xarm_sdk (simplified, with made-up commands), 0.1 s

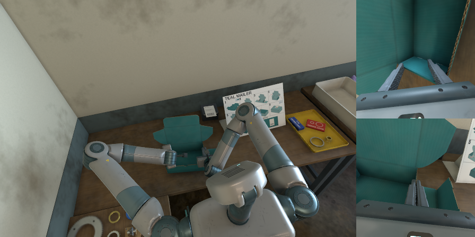R 567 -25 60, 88 -5 -48, -6 -100 -1, 2. L 575 202 74, 62 4 -78, -78 -5 -62, 76. Base. Camera -151 153 1101, 71 -5 -71, -17 -98 -11
right.set_servo_cartesian([567.4, -24.6, 60.5, -178.7, -61.5, -4.8])
right.set_gripper_position(13)
left.set_servo_cartesian([575.2, 201.8, 73.6, -141.6, 0.0, -86.1])
left.set_gripper_position(505)
base.move(0.0, 0.0, 0.0)

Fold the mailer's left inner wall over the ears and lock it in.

right.set_servo_cartesian([569.9, -27.6, 52.8, -179.7, -62.0, -4.9])
right.set_gripper_position(2)
left.set_servo_cartesian([576.0, 205.9, 75.6, -144.3, 0.1, -83.1])
left.set_gripper_position(524)
